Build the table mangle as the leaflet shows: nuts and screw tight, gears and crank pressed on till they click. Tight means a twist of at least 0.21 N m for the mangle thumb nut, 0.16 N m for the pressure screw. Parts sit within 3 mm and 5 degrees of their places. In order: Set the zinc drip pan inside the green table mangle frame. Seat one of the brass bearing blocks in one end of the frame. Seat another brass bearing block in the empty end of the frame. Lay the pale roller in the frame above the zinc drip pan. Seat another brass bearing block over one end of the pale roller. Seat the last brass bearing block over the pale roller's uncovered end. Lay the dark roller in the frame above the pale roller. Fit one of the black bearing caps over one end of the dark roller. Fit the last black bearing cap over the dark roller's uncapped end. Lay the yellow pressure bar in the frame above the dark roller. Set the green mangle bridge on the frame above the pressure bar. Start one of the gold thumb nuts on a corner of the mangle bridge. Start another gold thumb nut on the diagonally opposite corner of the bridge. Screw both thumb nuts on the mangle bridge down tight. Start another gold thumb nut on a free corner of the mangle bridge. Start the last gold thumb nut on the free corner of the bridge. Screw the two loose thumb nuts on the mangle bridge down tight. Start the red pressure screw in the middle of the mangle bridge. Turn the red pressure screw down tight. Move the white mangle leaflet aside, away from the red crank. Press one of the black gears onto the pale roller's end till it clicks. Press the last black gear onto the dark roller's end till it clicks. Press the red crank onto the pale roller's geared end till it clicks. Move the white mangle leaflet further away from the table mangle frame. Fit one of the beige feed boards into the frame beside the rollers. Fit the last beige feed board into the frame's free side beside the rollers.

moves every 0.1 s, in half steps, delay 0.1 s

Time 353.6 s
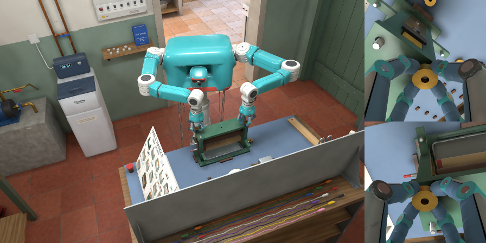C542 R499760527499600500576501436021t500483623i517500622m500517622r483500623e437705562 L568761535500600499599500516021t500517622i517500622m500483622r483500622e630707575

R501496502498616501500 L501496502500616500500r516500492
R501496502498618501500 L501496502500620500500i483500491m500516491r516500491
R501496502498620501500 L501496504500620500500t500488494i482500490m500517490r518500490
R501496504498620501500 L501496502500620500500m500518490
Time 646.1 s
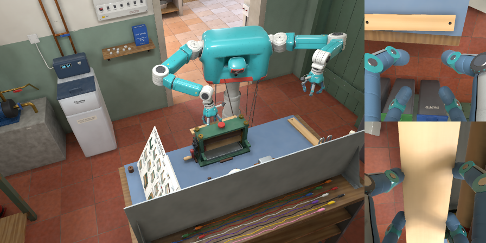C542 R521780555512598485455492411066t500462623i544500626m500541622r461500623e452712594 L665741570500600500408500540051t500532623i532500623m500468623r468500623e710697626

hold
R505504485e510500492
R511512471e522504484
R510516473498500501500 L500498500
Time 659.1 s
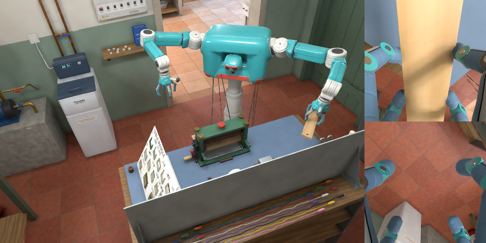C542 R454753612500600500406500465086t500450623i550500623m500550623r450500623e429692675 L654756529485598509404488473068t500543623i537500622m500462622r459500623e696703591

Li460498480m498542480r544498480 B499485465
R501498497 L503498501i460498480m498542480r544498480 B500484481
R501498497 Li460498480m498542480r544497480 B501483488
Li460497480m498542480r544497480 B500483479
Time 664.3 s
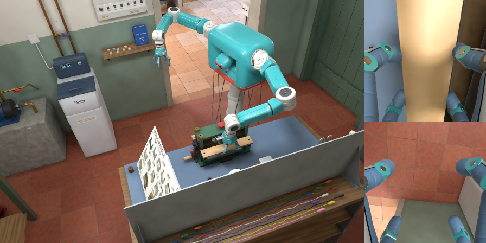C542 R444753700500600501407500536086t500450623i550500623m500550623r450500623e471693766 L541785514494599516410488543068t500543623i537500622m500462622r459500623e612714523

Li461496481m497542480r544496479
Li461496481m497542480r544496479
L502500499i461496481m497542480r544496479
L500506500i461496481m497542480r544496479
L501508502i461496481m497542480r544496479
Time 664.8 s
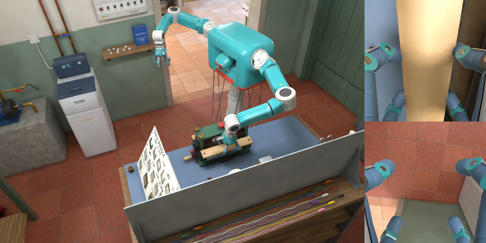C542 R444753700500600500407500536086t500450623i550500623m500550623r450500623e471692766 L541785514494599516410488543068t500543623i537500622m500462622r459500623e612714523

L503508501i461496481m497542480r544496479
L503508501i461496481m497542480r544496479
L501508502t500473492i461495481m497542480r544496479
L500506500i461495481m497542480r544496479
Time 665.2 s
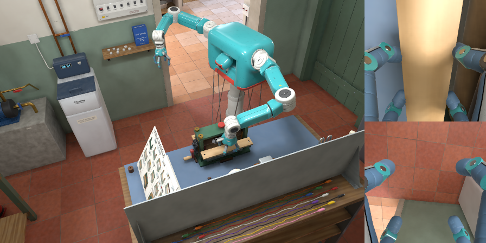C542 R444753700500600500407500536086t500450623i550500623m500550623r450500623e471692766 L541788514494599516410488543068t500543623i537500622m500462622r459500623e612715523

L500506500i461495481m497542480r544496479
Lt500472492i461495481m497542480r544496479
Li461495481m497543479r545496479
Li461495481m497543479r545495479
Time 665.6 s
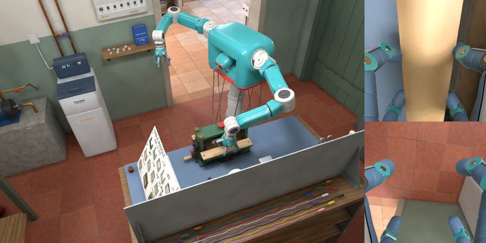C542 R444753700500600500407500536086t500450623i550500623m500550623r450500623e471692766 L541789514494599516410488543068t500543623i537500622m500462622r459500622e611716523

Li461495481m497543479r545495479
Lt500478495i469498488m498534487r536498487
Lt500493499i489499498m499513498r513498498
Lt500501500i501500500m500499500r499500500
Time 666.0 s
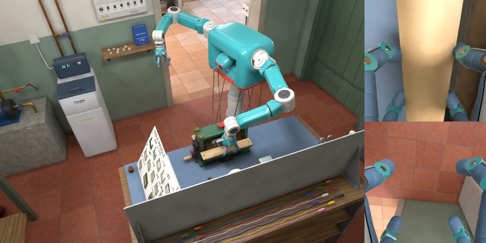C542 R444753700500600500407500536086t500450623i550500623m500550623r450500623e471692766 L541789514494599516411488543069t500543623i537500622m500461622r459500623e611716523

Lt500502500i502500500m500498500r498500500
Lt500502500i503500500m500497500r498500500
Lt500503500i503500500m500497500r497500500
L503498501t500506500i511500500m500491500r494500500
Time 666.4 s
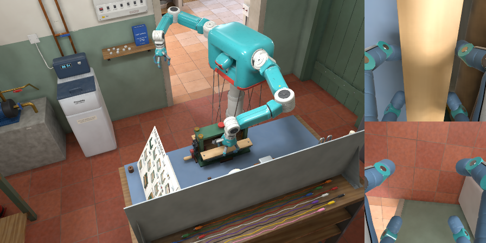C542 R444753700500600500407500536086t500450623i550500623m500550623r450500623e471693766 L541789514494599516410488543076t500547623i540500622m500458623r455500623e611716523

Lt500506500i511500500m500490500r493500500
Lt500503500i508500500m500493500r496500500
Lt500499500m500498500r499500500
hold
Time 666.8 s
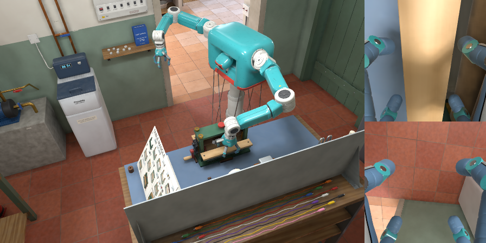C542 R444753700500600500407500536086t500450623i550500623m500550623r450500623e471692766 L541789514494599516410488543090t500552623i550500622m500449623r450500623e612716523

Lt500498500
hold
hold
L505474490
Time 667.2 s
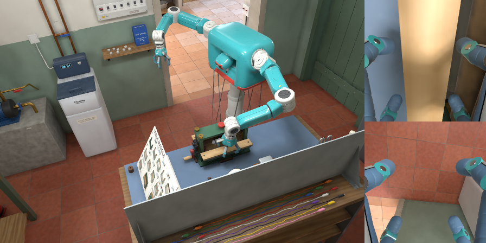C542 R444753700500600500407500536086t500450623i550500623m500550623r450500623e471692766 L541789514494599516410488543087t500550623i550500622m500450623r450500623e612716523

L509448476
L514424461
L516406454
L513388464
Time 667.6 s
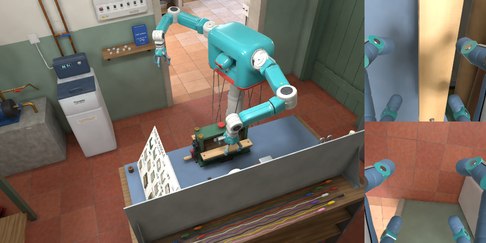C542 R444753700500600500407500536086t500450623i550500623m500550623r450500623e471693766 L543777508494599516410488543087t500550623i550500622m500450623r450500623e613712523

L509378482
L504376494
L501384497
L502406499
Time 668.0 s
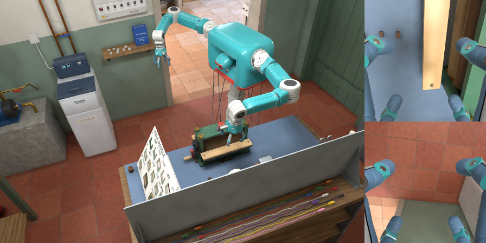C542 R444753700500600500407500536086t500450623i550500623m500550623r450500623e471692766 L544755504494599516410488543087t500550623i550500622m500450623r450500623e614702524

L502432499
L503464501
L501488502
hold
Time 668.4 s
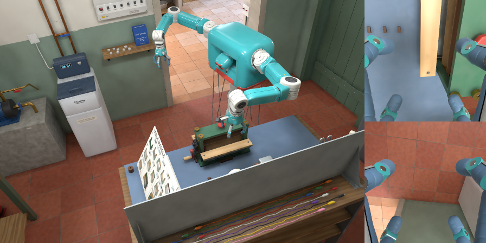C542 R444753700500600500407500536086t500450623i550500623m500550623r450500623e471692766 L544740504494599516410488543087t500550623i550500622m500450623r450500623e613698524

hold
hold
hold
hold
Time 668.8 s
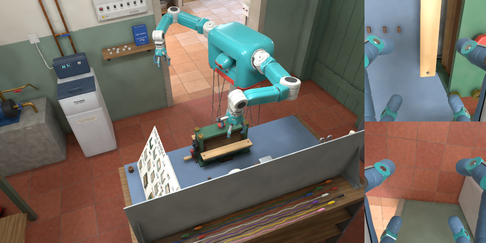C542 R444753700500600500407500536086t500450623i550500623m500550623r450500623e471693766 L544740504494599516410488543087t500550623i550500622m500450623r450500623e613698524

hold
hold
hold
hold
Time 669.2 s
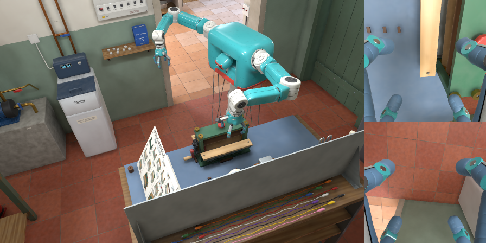C542 R444753700500600500407500536086t500450623i550500623m500550623r450500623e471692766 L544740504494599516410488543087t500550623i550500622m500450623r450500623e613698524

hold
hold
hold
hold
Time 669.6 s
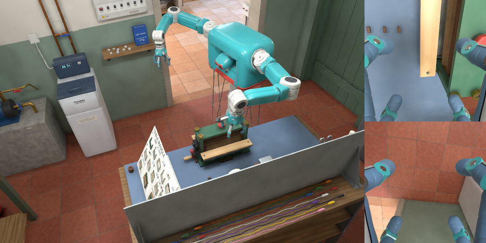C542 R444753700500600500407500536086t500450623i550500623m500550623r450500623e471692766 L544740504494599516410488543087t500550623i550500622m500450623r450500623e613698524

hold
hold
hold
hold
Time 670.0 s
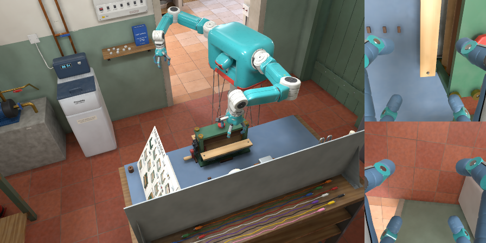C542 R444753700500600500407500536086t500450623i550500623m500550623r450500623e471692766 L544740504494599516410488543087t500550623i550500622m500450623r450500623e613698524

done
